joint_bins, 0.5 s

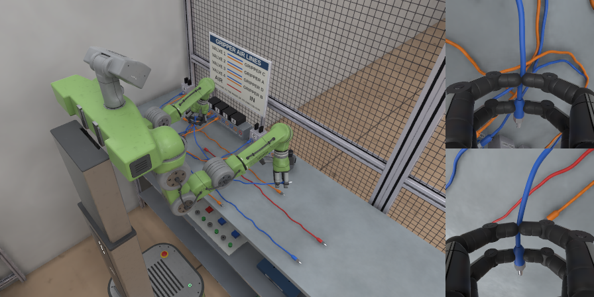R joints 9 8 81 20 105 147 59, 541 -332 107, -11 -23 -97, 66 71 -25, 0, tips 18 -8 129, 18 7 129, -18 10 128, -18 -12 128. L joints 3 11 76 19 49 -153 17, 542 280 89, -18 23 -95, -75 60 29, 0, tips 19 9 130, 18 -6 129, -18 -11 129, -18 11 128. Torso joints 717. Base. Camera -293 -883 1217, 49 55 -68, 75 -66 1

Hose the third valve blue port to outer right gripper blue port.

96 161 92 129 166 115 129 0 128 128 128 128 128 128 128 128 128 128 128 128 109 179 69 130 107 140 64 0 128 128 128 128 128 128 128 128 128 128 128 128 127 128 128 128
